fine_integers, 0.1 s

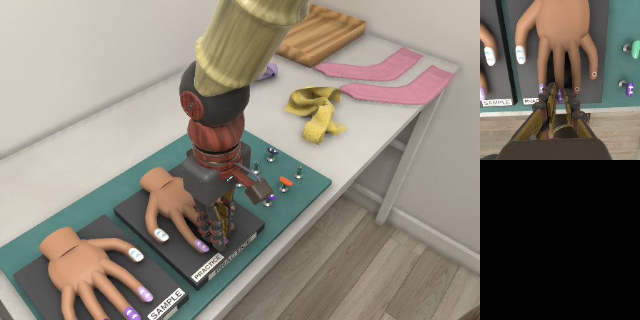R 509 -170 63, 0 -1 -100, -39 -92 0, 14. Camera 359 181 586, 23 -69 -68, -94 -33 2
50913,-16993,6277,30756,-6199,91,1402

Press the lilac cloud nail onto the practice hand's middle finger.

51026,-17047,6155,30793,-6200,117,25
